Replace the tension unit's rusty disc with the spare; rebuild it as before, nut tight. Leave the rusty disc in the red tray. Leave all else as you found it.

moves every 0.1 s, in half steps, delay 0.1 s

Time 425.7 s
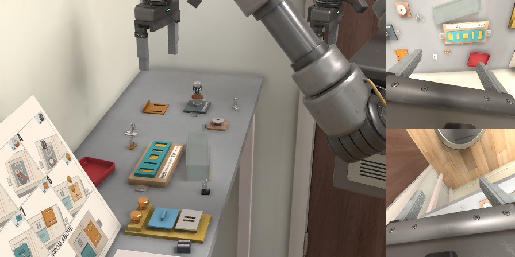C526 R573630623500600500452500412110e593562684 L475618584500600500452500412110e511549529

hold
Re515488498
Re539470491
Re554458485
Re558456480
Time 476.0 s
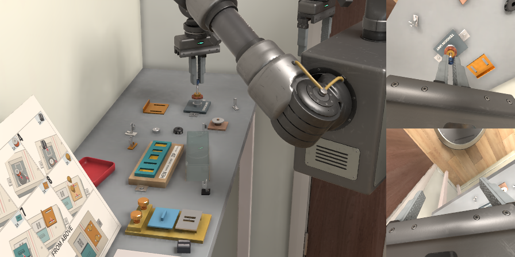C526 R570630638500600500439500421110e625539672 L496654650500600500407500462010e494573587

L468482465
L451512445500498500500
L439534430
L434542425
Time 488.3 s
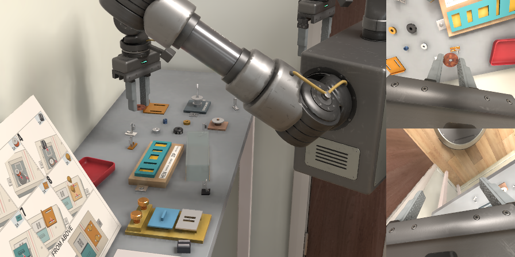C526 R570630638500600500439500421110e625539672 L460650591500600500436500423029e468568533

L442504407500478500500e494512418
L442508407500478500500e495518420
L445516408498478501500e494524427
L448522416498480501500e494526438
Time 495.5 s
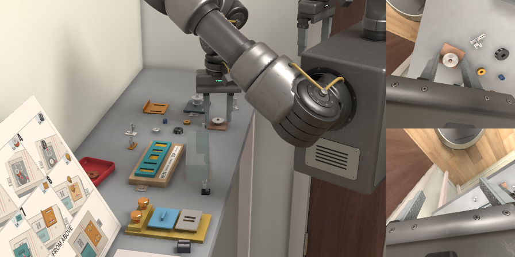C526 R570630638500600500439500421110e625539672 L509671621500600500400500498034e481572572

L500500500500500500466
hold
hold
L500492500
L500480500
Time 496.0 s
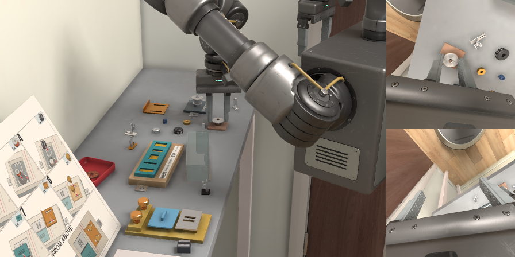C526 R570630638500600500439500421110e625539672 L509670621500600500400500498029e481572572

L498462505
L496444510500496500500
L488438529500490500500
L478450552498480501500e530478516
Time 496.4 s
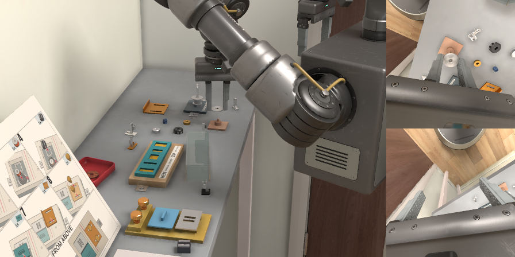C526 R570630638500600500439500421110e625539672 L508660624500600501400500495029e484567570

L468462574498474501500e537490537
L462466587500470500500e541500548
L462468587500468500500
L467472577501472502500
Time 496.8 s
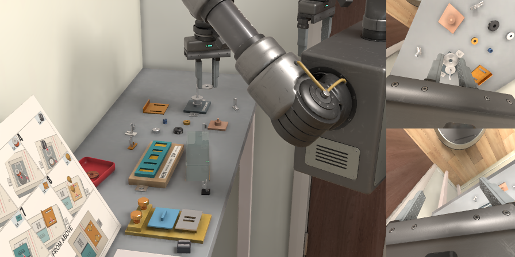C526 R570630638500600500439500421110e625539672 L502653638500600499403500477029e490566576

L474486558503478501500
L482506540503486501500
L488520522501492502500
L496526510500496500500
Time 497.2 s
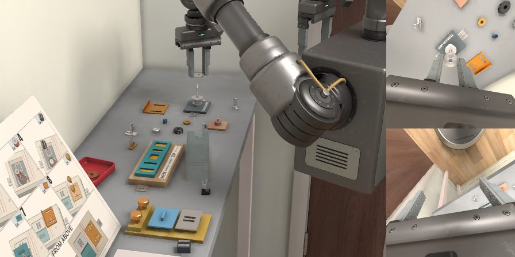C526 R570630638500600500439500421110e625539672 L496652650500600500407500463029e497570587

L499522503
hold
hold
hold
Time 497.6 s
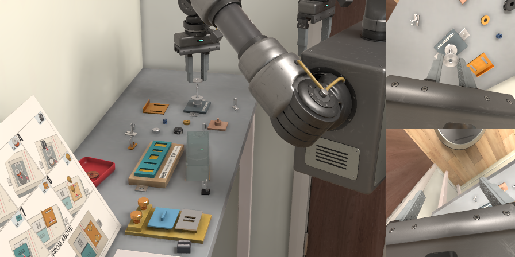C526 R570630638500600500439500421110e625539672 L496655650500600500408500462029e496572587

hold
L500506500
L500514500
L500522500
L500526500
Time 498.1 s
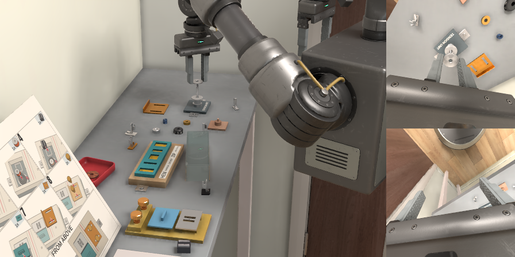C526 R570630638500600500439500421110e625539672 L496656650500600500408500462029e496573588

L500534500
L500540500
L500536500
L500524500e497508503
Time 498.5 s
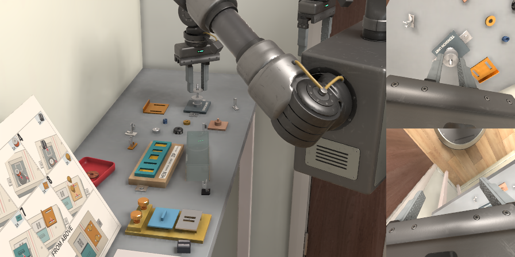C526 R570630638500600500439500421110e625539672 L496663650500600500408500462029e493577589

hold
L500502500501500502500
hold
hold
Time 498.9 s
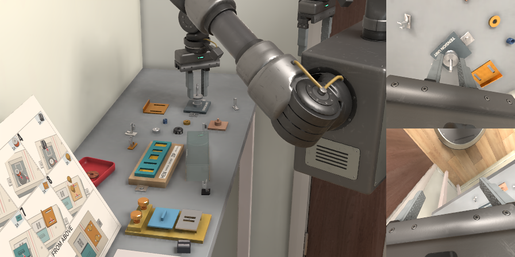C526 R570630638500600500439500421110e625539672 L496666650500600500408500462029e493578589

L500500500500500500512
hold
hold
hold
L500498500
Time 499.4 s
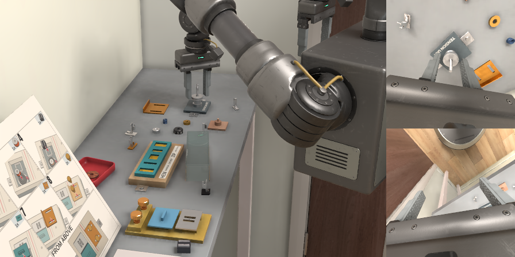C526 R570630638500600500439500421110e625539672 L496666650500600500408500462041e493578589

L500488500
L500472500
L501446497
L500428496500500500490
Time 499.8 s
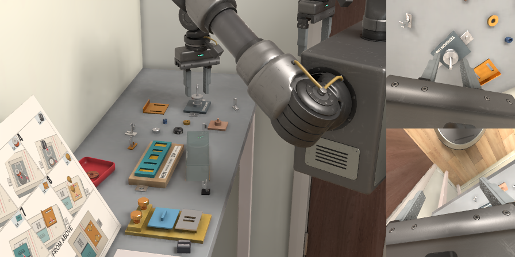C526 R570630638500600500439500421110e625539672 L496664650500600500408500462041e494576589

L496440484
L491464467500502500500
L483498442499504498500
L477522423499504498500e446492438
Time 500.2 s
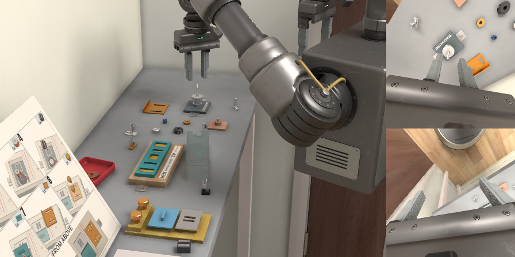C526 R570630638500600500439500421110e625539672 L496652647499600500407500462031e494569584

L476534415500506500500
L479532418
L486524441500504500500
L491516463
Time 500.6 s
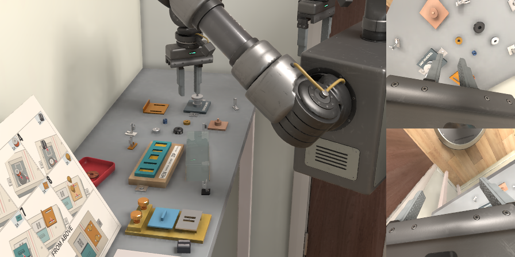C526 R570630638500600500439500421110e625539672 L490658628500600501406500466031e480569568

L495508483
hold
hold
L500510500
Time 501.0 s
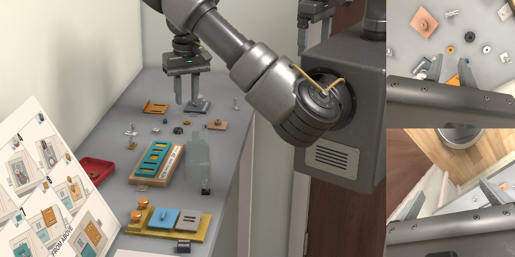C526 R570630638500600500439500421110e625539672 L489660625500600500406500467031e479570566

L500524500
L500544500
L501554502e490528517
L500550500
